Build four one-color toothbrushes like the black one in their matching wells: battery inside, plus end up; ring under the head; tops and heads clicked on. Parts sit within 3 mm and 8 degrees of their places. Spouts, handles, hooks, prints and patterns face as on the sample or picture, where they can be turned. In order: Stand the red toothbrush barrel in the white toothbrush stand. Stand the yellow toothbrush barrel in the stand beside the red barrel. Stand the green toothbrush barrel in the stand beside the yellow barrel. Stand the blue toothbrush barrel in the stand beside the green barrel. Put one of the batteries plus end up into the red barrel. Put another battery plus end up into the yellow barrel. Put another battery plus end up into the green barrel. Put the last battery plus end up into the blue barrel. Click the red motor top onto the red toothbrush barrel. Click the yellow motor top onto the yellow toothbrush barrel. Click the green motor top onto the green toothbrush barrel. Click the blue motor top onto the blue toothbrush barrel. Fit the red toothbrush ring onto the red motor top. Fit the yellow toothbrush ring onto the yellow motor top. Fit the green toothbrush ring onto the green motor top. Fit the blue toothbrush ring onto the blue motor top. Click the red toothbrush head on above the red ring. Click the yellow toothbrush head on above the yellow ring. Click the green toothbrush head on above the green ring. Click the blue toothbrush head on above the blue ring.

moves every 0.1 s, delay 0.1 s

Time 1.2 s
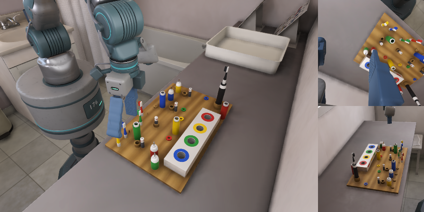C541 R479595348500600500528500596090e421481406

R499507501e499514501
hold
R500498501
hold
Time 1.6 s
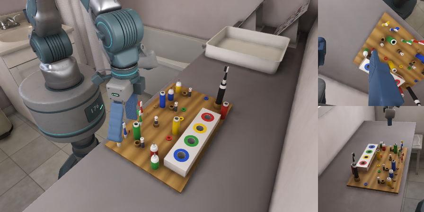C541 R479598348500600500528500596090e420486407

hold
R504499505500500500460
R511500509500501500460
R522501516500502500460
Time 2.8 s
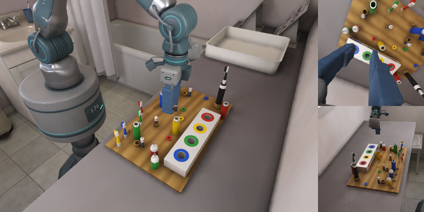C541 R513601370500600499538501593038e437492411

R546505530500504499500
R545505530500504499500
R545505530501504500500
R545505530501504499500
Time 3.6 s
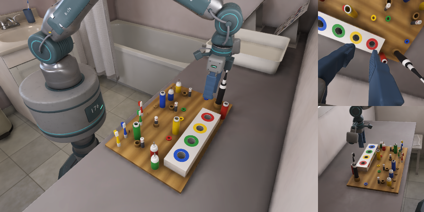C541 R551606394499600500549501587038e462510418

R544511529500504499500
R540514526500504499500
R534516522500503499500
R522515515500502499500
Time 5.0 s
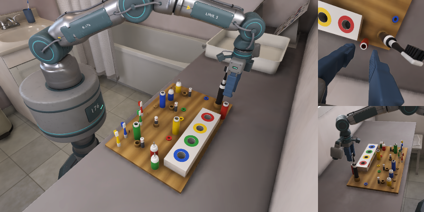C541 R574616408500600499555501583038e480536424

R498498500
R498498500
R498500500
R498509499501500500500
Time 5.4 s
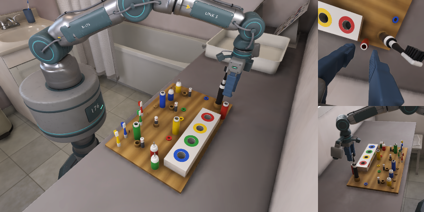C541 R573615408500600499555501583038e480535424

R498519497
R498527496
R498528497
R498525499
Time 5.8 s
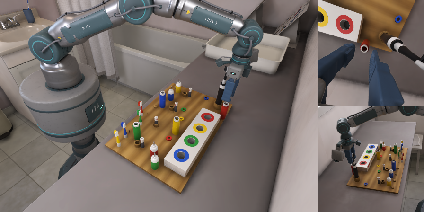C541 R573622407500600500555500583038e481537423

R498522500
R498517500
R498514500
R498508499
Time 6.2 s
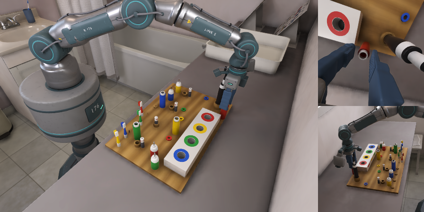C541 R573632407500600500555500583038e482541422

R497505498500500500462
R497502498
R498501499
R499500500
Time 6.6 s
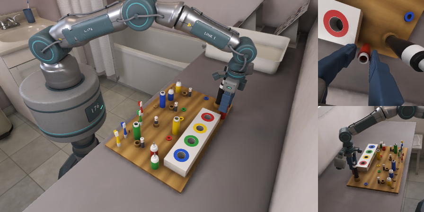C541 R572635406500600500555500583027e483542422

hold
hold
hold
hold
R499495500
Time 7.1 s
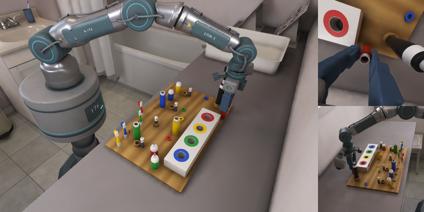C541 R572635406499600500555500583026e483542422

R498487500500502499500
R497474499501507499500
R494463497501512500500
R488458493501516500500
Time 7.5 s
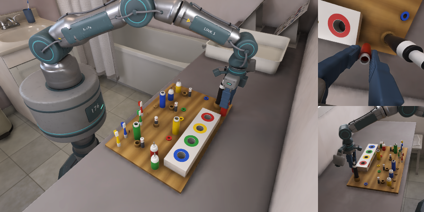C541 R572629406501600501561499580026e482539422

R481459489500518500500
R471470483501519500500
R464486478501518500500
R464505479501517500500
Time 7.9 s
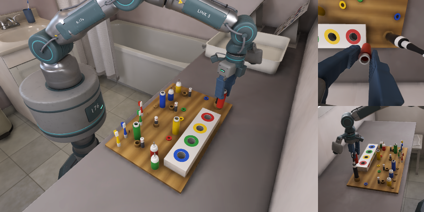C541 R564615401501600502579498562026e475526420

R470516483500515500500
R481518490500511501500
R491513495500506500500
R497506499500503500500
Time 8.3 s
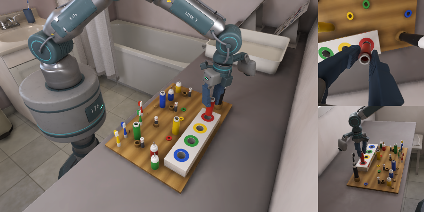C541 R554621395501600503589498546026e468518417

hold
R499499501
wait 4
R499498501
hold
hold
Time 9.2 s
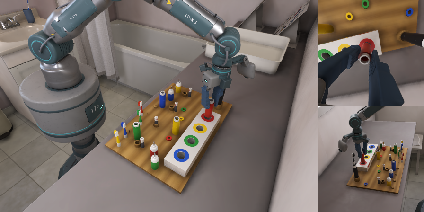C541 R554623395502600502590498544026e469518416

hold
R500500500
R500502500
R500504500
R499504500
R499504500
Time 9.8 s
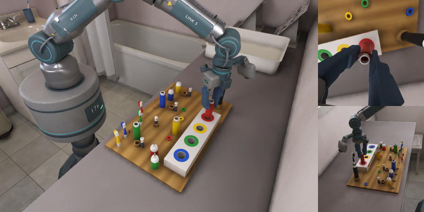C541 R554624395501600502590498544026e469519416

R499504500
R499505500
R499505500
R499505500
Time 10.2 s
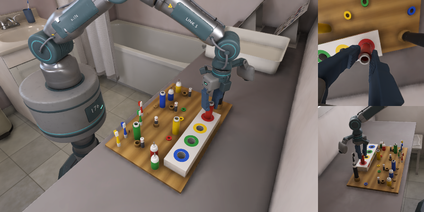C541 R554626395501600502590498544026e470520416

R499504500
R498504500
R498504500
R499505500
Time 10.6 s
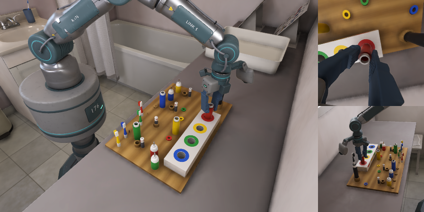C541 R554628395502600502590498544026e470521416

R499505501
R499504501
R499504500
R499503500
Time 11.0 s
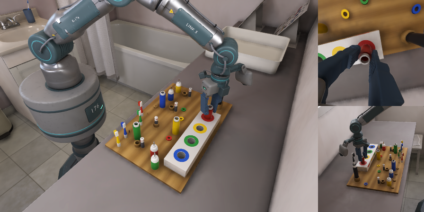C541 R554631395501600502590498544026e471522416

hold
hold
R499499501500500500511
hold
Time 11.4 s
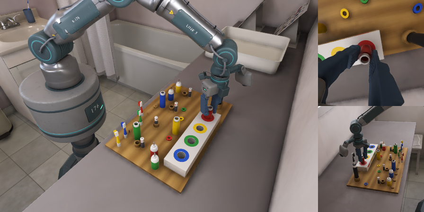C541 R554632395502600502590498544026e471523416

hold
hold
R499498500
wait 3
R501497501
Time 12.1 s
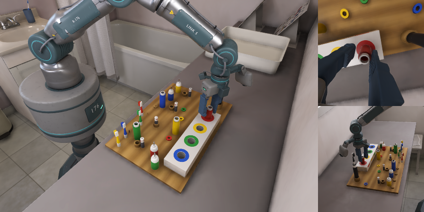C541 R554632395501600502590498544037e471523416

R502495501
R501490501
R498484500500499500500
R491474498500495500500
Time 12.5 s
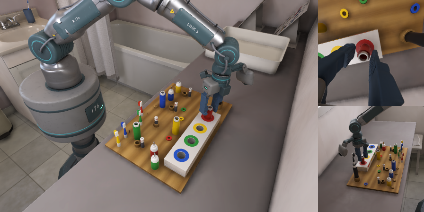C541 R555630395501600502590498544037e471523416

R482468495499491500500
R467472491499486500500
R454483487499482500500
R447494484499480501500
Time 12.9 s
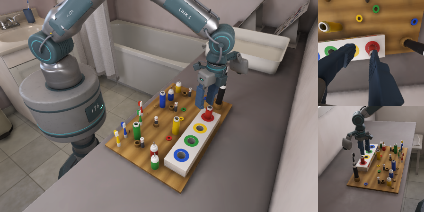C541 R546619392501600501582498557037e464513416

R448500484499480501500
R451507485499482501500
R457512487500484501500
R470513492500488501500
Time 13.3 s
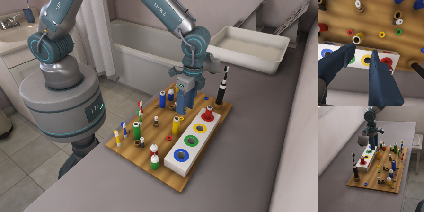C541 R525621386501600500563499577037e452502414

R484512496499492501500
R494507499
hold
R499498501500500500500
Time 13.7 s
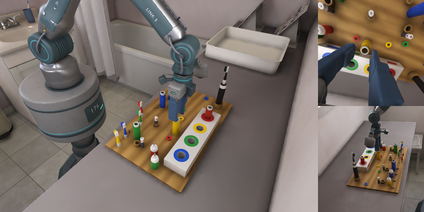C541 R519625384500600500555500583037e450501413

hold
hold
R500507501
R500515501
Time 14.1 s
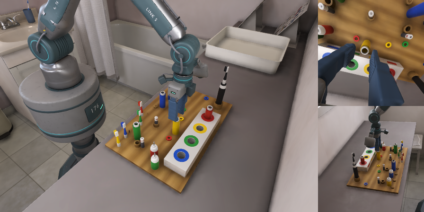C541 R519625384500600500555500583037e450501413

R499519501
R499516501
R499512501
R499509501
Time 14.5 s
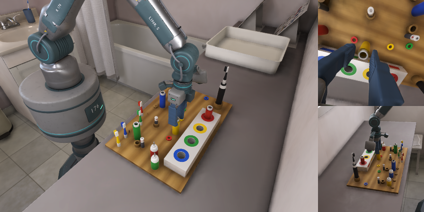C541 R519632384500600500555500583037e453504412

R499506499
R497504498500500500463
R498503498
hold
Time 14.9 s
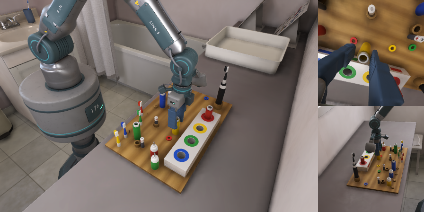C541 R519635384500600500555500583037e455505411

R499500501
hold
hold
hold
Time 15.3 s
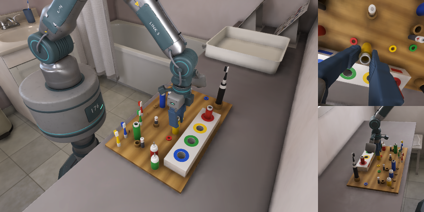C541 R519636384500600500555500583025e455505411

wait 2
R499493500
R500485500
R504472500
R512463499501500499500
R527464496
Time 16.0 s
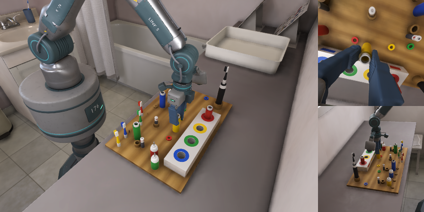C541 R520630384500600500555500583025e453503412

R540473493501500500500
R547488493501500500500
R543499494
R528506496
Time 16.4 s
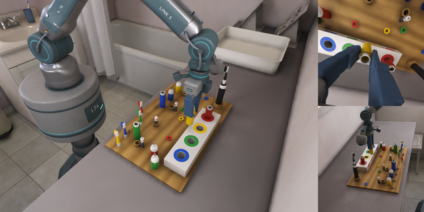C541 R534619381500600501555499583025e457507411

R514508497
R504506499
R500502500500500499500
hold
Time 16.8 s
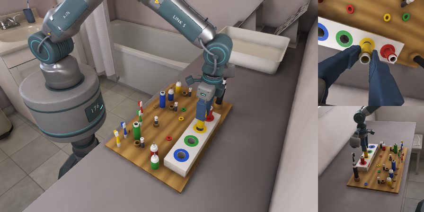C541 R542623380501600502555498583025e463514410

hold
hold
R499501500
R499503500
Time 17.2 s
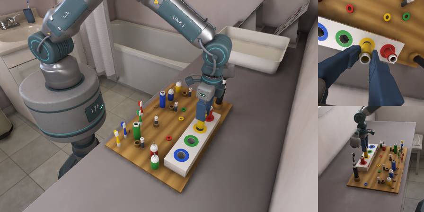C541 R542623380501600502555498583025e462514410

R499505500
R499505501
R499505501
R499504501
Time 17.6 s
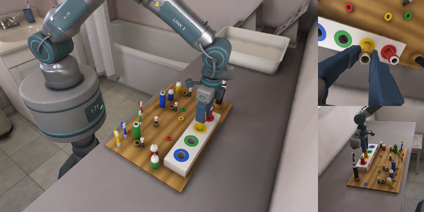C541 R542625380501600502555498583025e463514409

R499504501
R499505501
R499505500
R499505500
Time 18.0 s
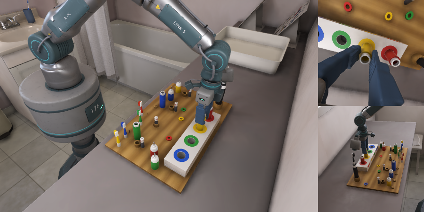C541 R542628380501600502555498583025e464515409

R499504500
R499504501
R499504501
R499505501
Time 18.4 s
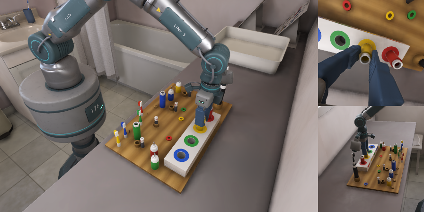C541 R542630380501600502555498583025e465517409

R499505500
R499504500
R499502501
R499500501
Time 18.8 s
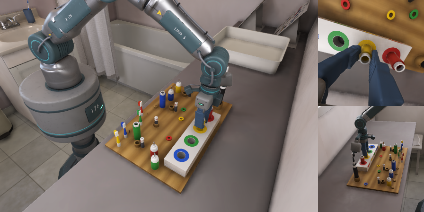C541 R542632380501600502555498583025e465518408

hold
hold
R499499501501500500512
hold
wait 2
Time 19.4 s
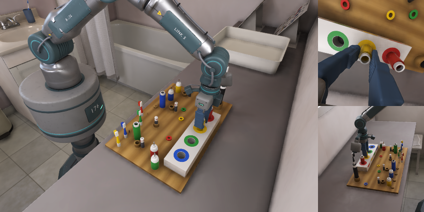C541 R542632380501600502555497583034e465518408

R499498501
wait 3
R500497502
R501495503
R501490502
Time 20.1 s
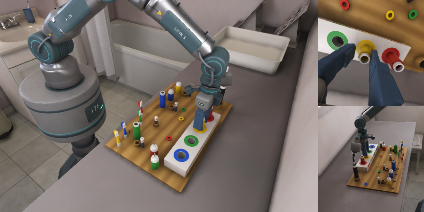C541 R543632380501600502555497583037e465518408

R498484501
R490475500
R479470499
R463474498499500500500
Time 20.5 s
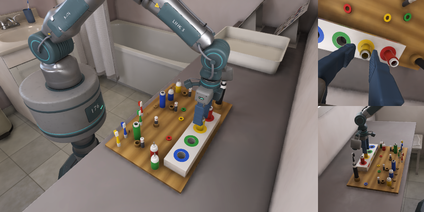C541 R541625381501600502555497583037e463514409

R450483497
R444491498
R443495497
R443498497
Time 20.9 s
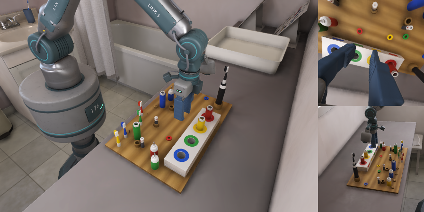C541 R521619379502600501555498583037e450501411

R442500497499500501500
R442502498
R443504498
R448507497
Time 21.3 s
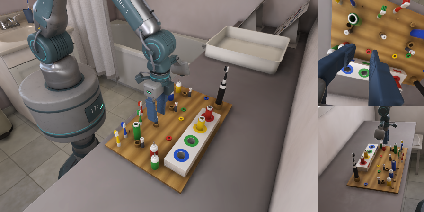C541 R498619378502600501555498583037e436492412

R454510498
R468511499
R481510500499500502500
hold
